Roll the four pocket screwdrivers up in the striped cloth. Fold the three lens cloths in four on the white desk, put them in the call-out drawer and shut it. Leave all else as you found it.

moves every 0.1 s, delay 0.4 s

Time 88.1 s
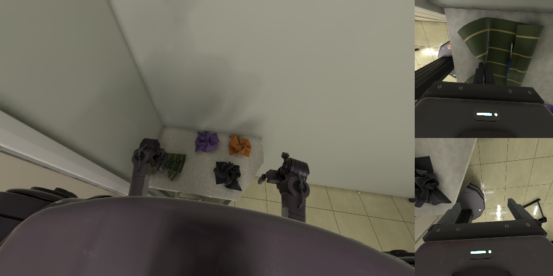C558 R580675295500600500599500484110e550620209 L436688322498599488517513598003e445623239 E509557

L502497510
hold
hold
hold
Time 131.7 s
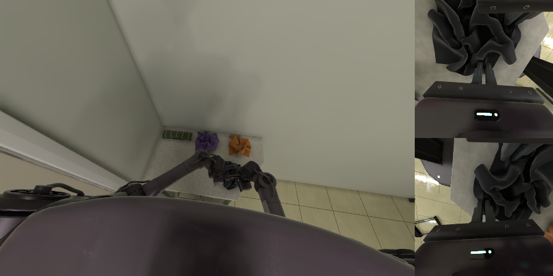C558 R541698300490599498479500598006e557622217 L516697308511599501510500400007e439620267 E509557

hold
hold
hold
hold
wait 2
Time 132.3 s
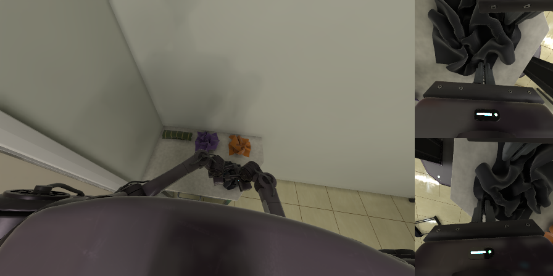C558 R541698300490599498479500598006e557622217 L516697308511599501510500400002e439620267 E509557

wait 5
R500495504501503501500 L497495496
R501489507501505502500 L495490493501501499500
R500486508502506502500 L494487493502502498500
R500486508502506501500 L494486493502502498500
R501486508501506501500 L494486493502501499500
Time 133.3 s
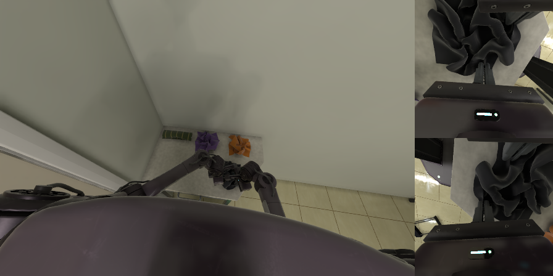C558 R541698300490599498479500598002e557622217 L516697308511599501510500400002e439620267 E509557

R501485509502506502500 L494486494502502499500
R498482508504506502500 L489483502504504498500
R495478507506506502500 L483478510506505497500
R493475506508506503500 L481475513507506497500
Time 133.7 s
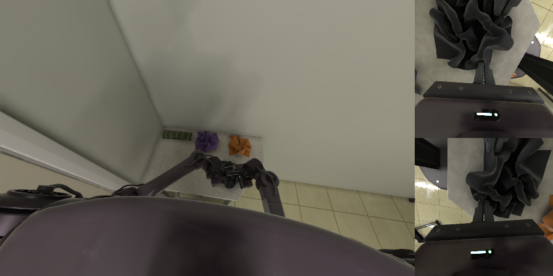C558 R542692303487599501488498599002e553622217 L513692305513599503508502400002e435620264 E509557

R492475505508506503500 L480475513508507497500
R492475506508506503500 L481476513508507497500
R492476507508505503500 L482476514508506497500
R491476511508504503500 L483476517508505497500
